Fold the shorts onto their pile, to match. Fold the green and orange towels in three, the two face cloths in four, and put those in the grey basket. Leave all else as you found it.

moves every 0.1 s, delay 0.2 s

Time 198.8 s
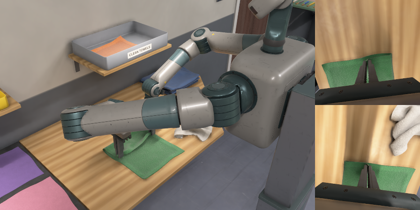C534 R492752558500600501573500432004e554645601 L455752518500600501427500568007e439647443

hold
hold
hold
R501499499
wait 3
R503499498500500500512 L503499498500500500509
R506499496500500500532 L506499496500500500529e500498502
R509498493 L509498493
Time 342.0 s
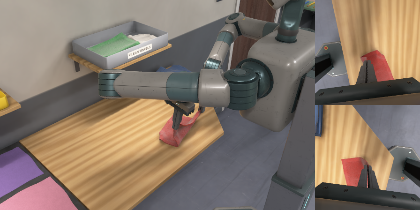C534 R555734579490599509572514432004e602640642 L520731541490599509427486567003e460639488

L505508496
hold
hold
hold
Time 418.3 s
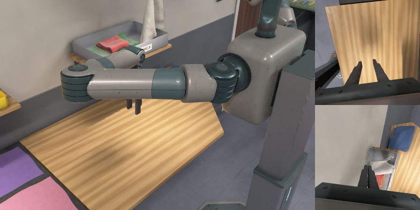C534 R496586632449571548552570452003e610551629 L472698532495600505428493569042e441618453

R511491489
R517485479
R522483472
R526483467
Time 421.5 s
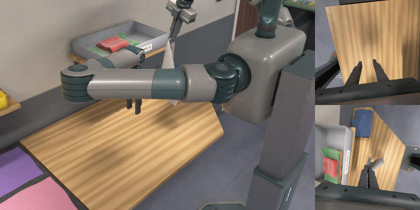C534 R514639582477595522570531435003e590554624 L472698532495600505428493569042e441618453

R490541504496500496500e478526508
R491535503496500496500
R493528502
R495520501498500499500
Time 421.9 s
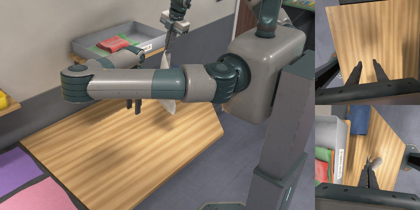C534 R509653584483597517571524434003e582563628 L472698532495600505428493569042e441618453

R498514501499500499500
hold
R501502500
hold
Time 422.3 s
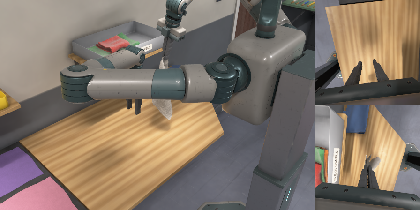C534 R507661584485598515571521433003e577568629 L472698532495600505428493569042e441618453

R501499500
hold
hold
hold
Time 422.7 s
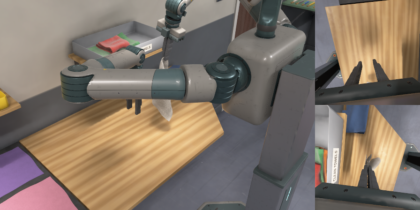C534 R507661584485598515572521433003e577569629 L472698532495600505428493569042e441618453

hold
R502499501
hold
hold
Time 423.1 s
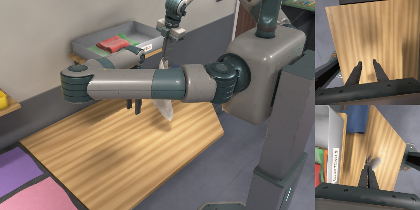C534 R507661584485598515572521433003e577569629 L472698532495600505428493569042e441618453

hold
hold
hold
hold
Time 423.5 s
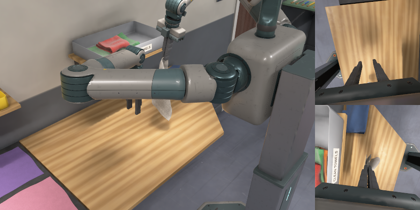C534 R507661585485598515572521433003e577569629 L472698532495600505428493569042e441618453

hold
hold
hold
hold
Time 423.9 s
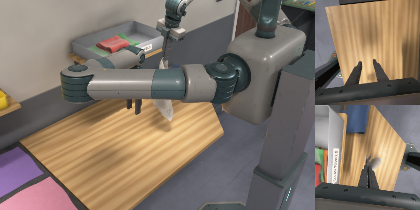C534 R507661585485598515572521433003e577569629 L472698532495600505428493569042e441618453

hold
hold
hold
hold
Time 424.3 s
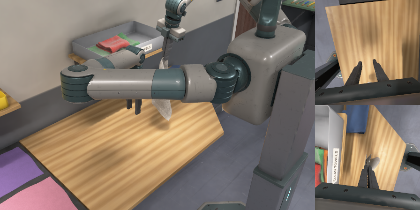C534 R507661585485598515572521433003e577569629 L472698532495600505428493569042e441618453

hold
hold
hold
hold
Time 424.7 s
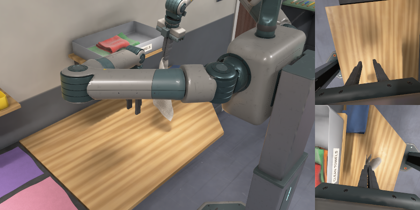C534 R507661585485598515572521433003e577569629 L472698532495600505428493569042e441618453

hold
hold
hold
hold
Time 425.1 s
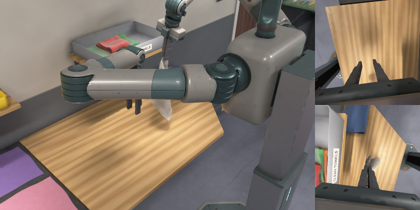C534 R507661585485598515572521433003e577569629 L472698532495600505428493569042e441618453

hold
hold
hold
hold
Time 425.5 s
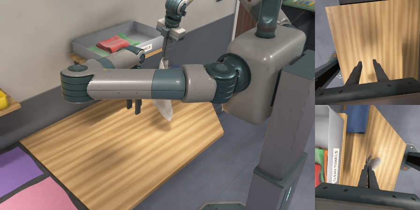C534 R507661585485598515572521433003e577569629 L472698532495600505428493569042e441618453

B498500500
B489499501
B474499501
B461498502
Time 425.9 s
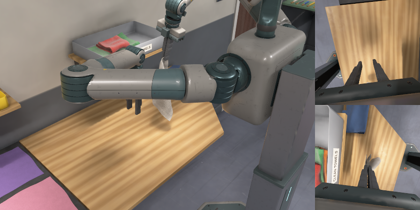C534 R507661584485598514572521433003e577569629 L472698532495600505428493569042e441618453

B458498502
B466498502
B482499501
hold
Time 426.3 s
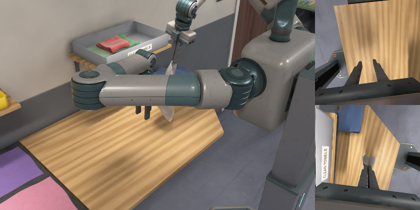C534 R519660573485598515572521434003e587569620 L484698521494600505427492568042e452618443

hold
hold
hold
hold
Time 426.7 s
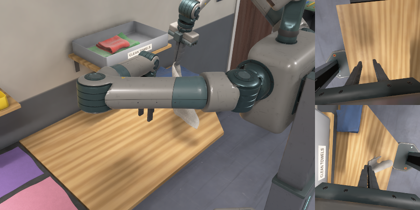C534 R519662573485598514572520434003e590570618 L484699521495600505427493568042e455618440

hold
hold
hold
hold
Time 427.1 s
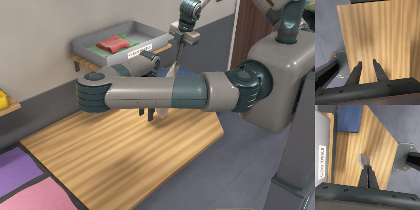C534 R521660572485598515572521434003e590569618 L486698519494600505427492568042e455618440

hold
hold
hold
hold
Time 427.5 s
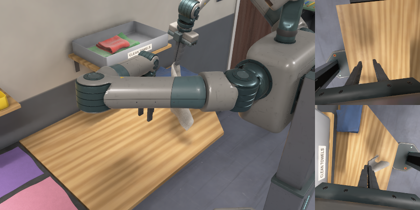C534 R520661573485598514572521434003e590569618 L485699520495600505427493568042e455618440

hold
hold
R501500501
hold
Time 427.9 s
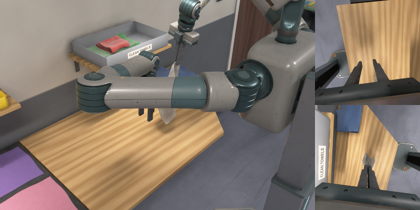C534 R520661572485598514572521434003e590569618 L485698520494600505427493568042e455618440

L502499500
hold
hold
hold
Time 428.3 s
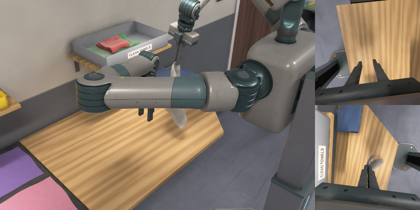C534 R520661573485598514572521434003e590569618 L485698520495600505427493568042e455618440

hold
hold
hold
hold
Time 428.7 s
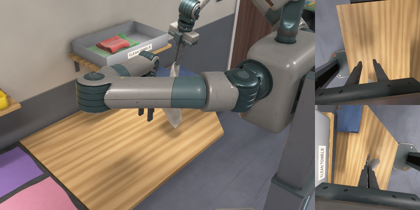C534 R520661573485598514572521434003e590569618 L485698520495600505427493568042e455618440

hold
hold
hold
hold
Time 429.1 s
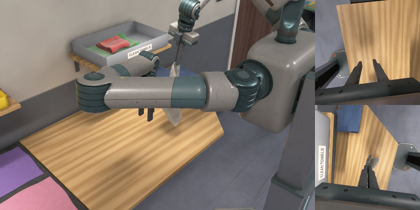C534 R520661573485598514572521434003e590569618 L485698520495600505427493568042e455618440

hold
hold
hold
hold
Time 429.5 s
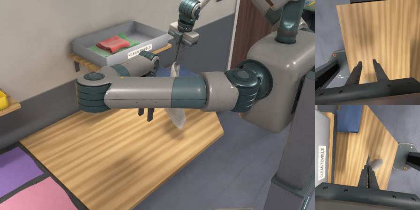C534 R520661573485598514572521434003e590569618 L485698520495600505427493568042e455618440

hold
hold
hold
hold
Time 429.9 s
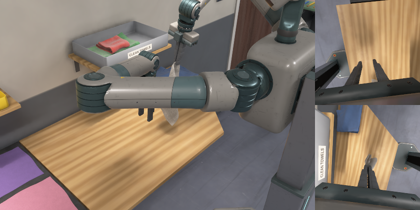C534 R520661573485598514572521434003e590569618 L485698520495600505427493568042e455618440

hold
hold
hold
hold
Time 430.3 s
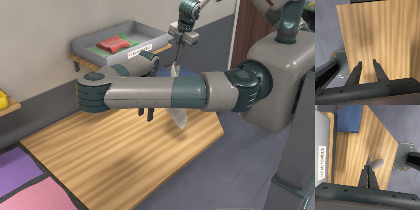C534 R520661573485598514572521434003e590569618 L485698520495600505427493568042e455618440

hold
hold
hold
hold
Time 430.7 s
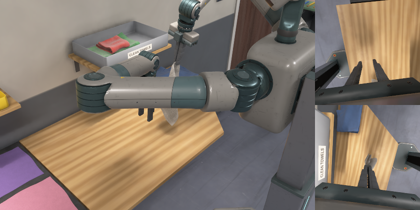C534 R520661573485598514572521434003e590569618 L485698520495600505427493568042e455618440

hold
hold
hold
hold
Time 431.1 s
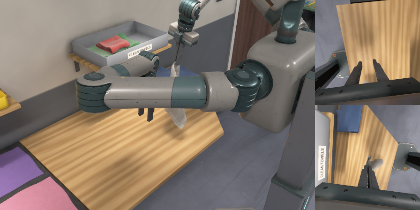C534 R520661573485598514572521434003e590569618 L485698520495600505427493568042e455618440

hold
hold
hold
hold
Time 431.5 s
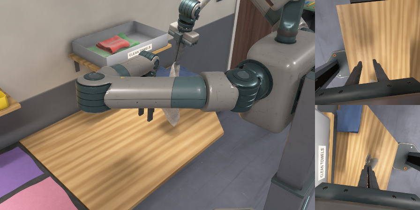C534 R520661573485598514572521434003e590569618 L485698520495600505427493568042e455618440

hold
hold
hold
hold
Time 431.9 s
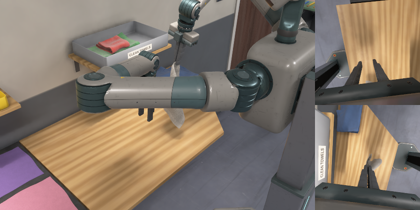C534 R520661573485598514572521434003e590569618 L485698520495600505427493568042e455618440

hold
hold
hold
hold
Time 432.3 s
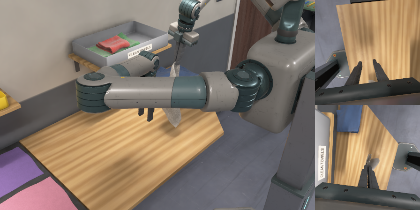C534 R520661573485598514572521434003e590569618 L485698520495600505427493568042e455618440

R502499502501497500500
R503499504503493499500
R504500506505488498500
R504500508506484498500
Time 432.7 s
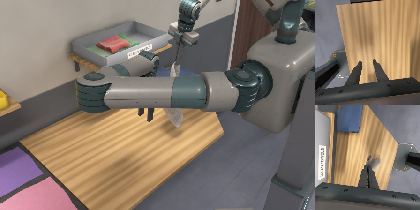C534 R520661573485598515573521435003e590569618 L485698520495600505427493568042e455618440

R504500510507481497500
R505500511507480497500
R505500511507480497500
R504500511507480497500
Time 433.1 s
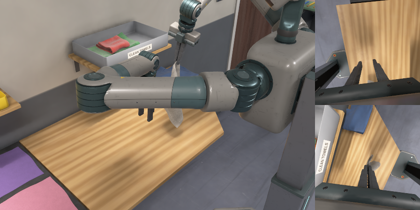C534 R521661576485597519584523451003e590570618 L485698520495600505427493568042e455618440

R504500512508481497500
R503501512508481498500e503500502
R503501512508481498500
R503500512507480498500
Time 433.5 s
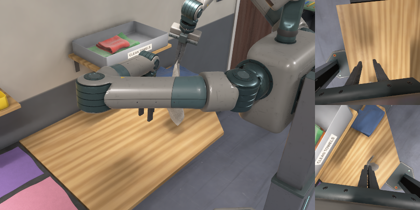C534 R522662579484596523594522474003e591571620 L485698520495600505427493568042e455618440

R503500512507480497500
R503501513507480497500
R503501513508480497500
R502501513508480497500
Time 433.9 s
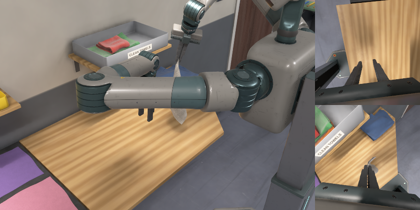C534 R522662583481594527598520499003e593571621 L485698520495600505427493568042e455618440

R502501512508480497500
R502501512507481498500
R502501513507481500500e511502509
R502500514507481502500
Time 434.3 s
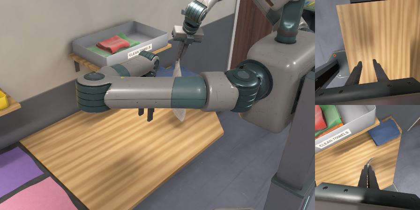C534 R523663588478593530596515524003e595572623 L485698520495600505427493568042e455618440

R502500514507480504500
R502501514507480505500
R501501514506480506500
R501502514506481506500
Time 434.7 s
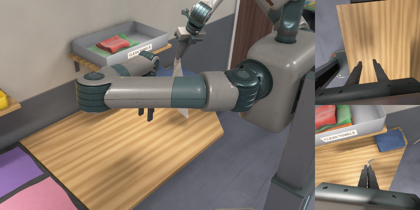C534 R523663592469589532588514546003e600572626 L485698520495600505427493568042e455618440

R500501514506481506500
R500502515506481506500
R500501515506480506500
R500501516506480506500e531515517
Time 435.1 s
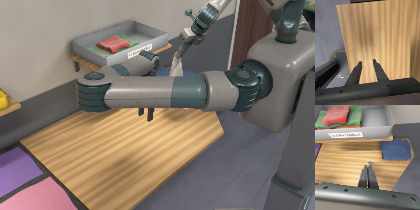C534 R523664597456585529574516566003e608576632 L485698520495600505427493568042e455618440

R500502516506480506500
R499502516506481506500
R499502516506481505500
R498501516507481506500
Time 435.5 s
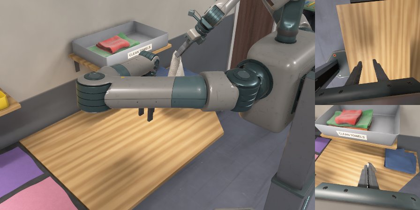C534 R522665603444579523555514582003e619581638 L486698520495600505427493568042e455618440

R497501516507480506500
R498502516506481506500
R498501514505483505500
R499501512504487504500
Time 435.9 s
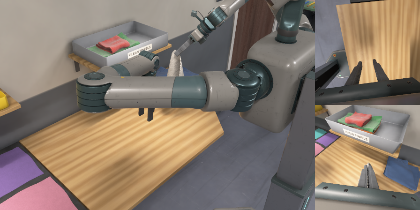C534 R521666608435574516534510594003e630587642 L485698520495600505427493568042e455618440

R499500508503490503500
R499500505502493502500
hold
hold
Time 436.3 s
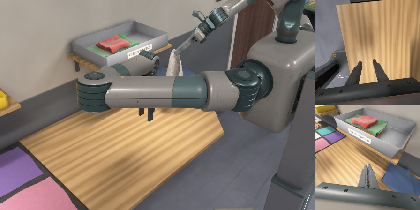C534 R521667612430571508518507598003e639591645 L486698520494600505427493568042e455618440

hold
hold
hold
hold
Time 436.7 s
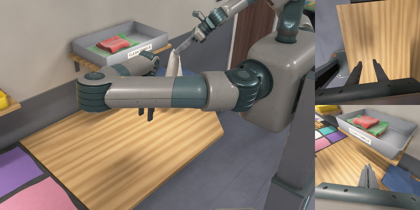C534 R521667613429570507516507598003e640591645 L486698520494600505427493568042e455618440

R501499498
hold
hold
hold
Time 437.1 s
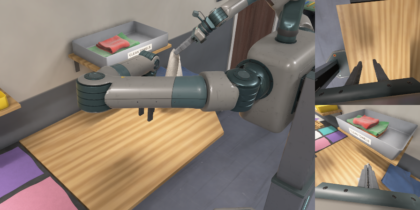C534 R521667613429570507516507598003e640591645 L486698520494600505427493568042e455618440

hold
hold
hold
hold
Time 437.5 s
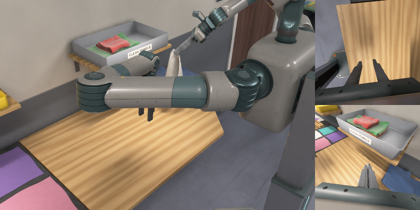C534 R520667613429570507516507598003e640591645 L486698520494600505427493568042e455618440

hold
hold
hold
hold
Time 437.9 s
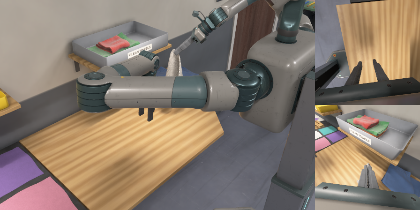C534 R520667613429570507516507598003e640591645 L486698520494600505427493568042e455618440

hold
hold
hold
hold
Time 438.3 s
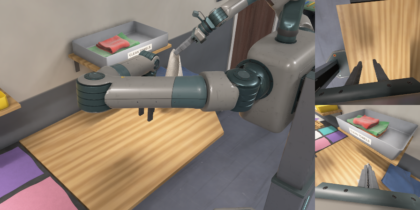C534 R520667613429570507516507598003e640591645 L486698520494600505427493568042e455618440

hold
hold
hold
hold
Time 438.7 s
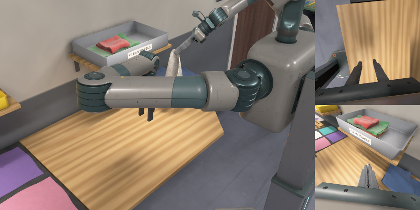C534 R520667613429570507516507598003e640591645 L486698520494600505427493568042e455618440

hold
hold
hold
hold
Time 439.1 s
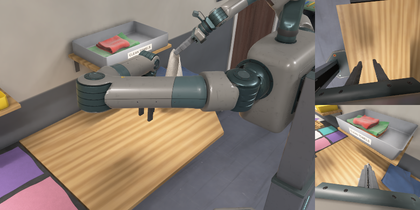C534 R520667613429570507516507598003e640591645 L486698520494600505427493568042e455618440

hold
hold
hold
hold
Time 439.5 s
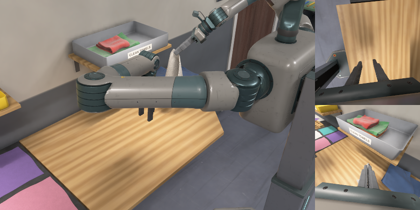C534 R520667613429570507516507598003e640591645 L486698520494600505427493568042e455618440

hold
hold
hold
hold
hold
